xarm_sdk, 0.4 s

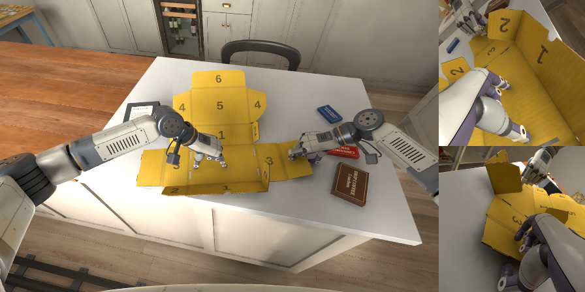R 513 -272 8, 1 22 -98, 3 98 22, 27, tips 16 18 107, 16 76 107, 6 44 74, -10 40 66, -22 39 60. L 493 30 16, 1 1 -100, -5 100 1, 56, tips 15 0 126, 14 -97 126, 6 -45 63, -10 -43 57, -21 -41 52. Base. Head 0 52. Camera 121 0 592, 62 0 -79, 0 -100 0
right.set_servo_cartesian([513.3, -272.2, 7.6, 167.4, 0.3, 178.1])
right.set_gripper_position(238)
right.move_thumb(16.2, 17.8, 106.6)
right.move_index(16.3, 75.7, 107.2)
right.move_middle(6.1, 43.6, 74.3)
right.move_ring(-9.9, 40.2, 66.3)
right.move_little(-21.5, 39.0, 59.8)
left.set_servo_cartesian([492.9, 30.2, 15.8, 179.3, 0.4, -177.1])
left.set_gripper_position(494)
left.move_thumb(14.5, 0.1, 126.2)
left.move_index(14.0, -96.7, 126.3)
left.move_middle(6.5, -44.7, 63.5)
left.move_ring(-9.7, -42.9, 56.6)
left.move_little(-21.5, -41.4, 51.6)
base.move(0.0, 0.0, 0.0)
head.move(0.0, 52.0)

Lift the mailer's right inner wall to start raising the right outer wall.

right.set_servo_cartesian([514.1, -244.4, 30.5, 167.0, 0.3, 178.2])
right.set_gripper_position(235)
right.move_thumb(16.2, 17.7, 106.6)
right.move_index(16.3, 75.8, 107.2)
right.move_middle(6.1, 43.7, 74.4)
right.move_ring(-10.0, 40.3, 66.1)
right.move_little(-21.0, 38.5, 59.1)
left.set_servo_cartesian([492.7, 32.9, 2.3, 177.7, 0.0, -177.2])
left.set_gripper_position(368)
left.move_thumb(14.5, -2.9, 126.4)
left.move_index(15.0, -90.9, 127.7)
left.move_middle(6.5, -44.6, 63.3)
left.move_ring(-9.7, -43.0, 56.2)
left.move_little(-21.2, -41.3, 51.6)
base.move(0.0, -0.1, 0.0)
